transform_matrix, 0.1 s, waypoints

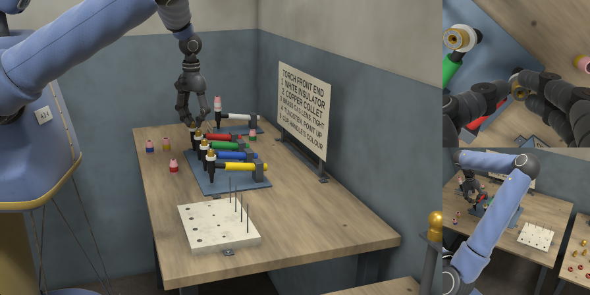R 559 210 136, -1 0 -100, -82 57 1, 13, tips 0 -19 177, 15 10 176, -15 21 178. Base. Camera 732 -1221 611, -5 93 -37, 100 4 -2
matrix: -0.568 -0.823 -0.010 0.559 -0.823 0.568 -0.002 0.210 0.007 0.007 -1.000 0.136; gripper: 0.013; thumb: 0.000 -0.019 0.177; index: 0.015 0.010 0.176; middle: -0.015 0.021 0.178
base: 0.000 0.000 0.000

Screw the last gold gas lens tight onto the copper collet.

matrix: -0.569 -0.823 -0.009 0.559 -0.823 0.569 -0.003 0.211 0.008 0.006 -1.000 0.136; gripper: 0.033; thumb: 0.000 -0.025 0.176; index: 0.015 0.030 0.177; middle: -0.015 0.031 0.177
